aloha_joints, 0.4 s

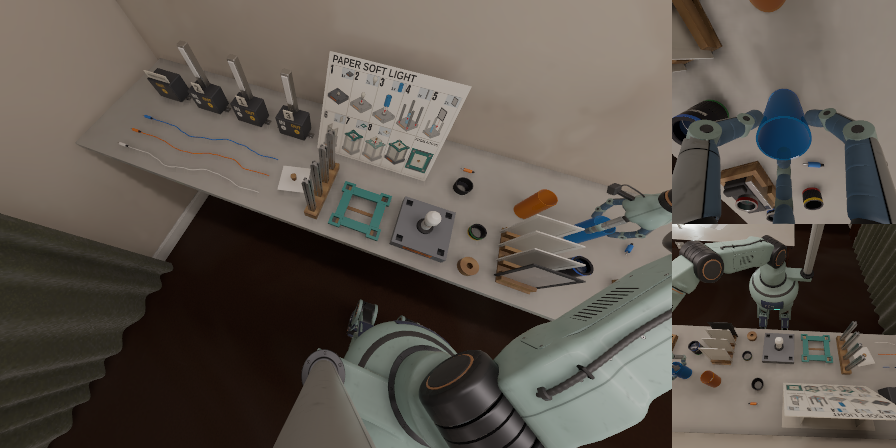R joints 37 58 51 5 65 11, 526 -404 89, 0 0 -100, 65 -76 0, 53, tips 0 -35 146, 30 17 146, -29 17 146. Torso joints 278. Base. Camera 24 231 702, 34 13 -93, 37 -93 0
[0.638, 1.014, 0.886, 0.086, 1.134, 0.187, 0.37, 0.000, -0.035, 0.146, 0.030, 0.017, 0.146, -0.029, 0.017, 0.146, 0.278, 0.000, 0.000, 0.000]

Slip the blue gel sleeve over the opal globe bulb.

[0.627, 0.895, 0.993, 0.083, 1.145, 0.200, 0.27, 0.000, -0.031, 0.145, 0.025, 0.014, 0.145, -0.024, 0.014, 0.145, 0.278, 0.000, 0.000, 0.000]
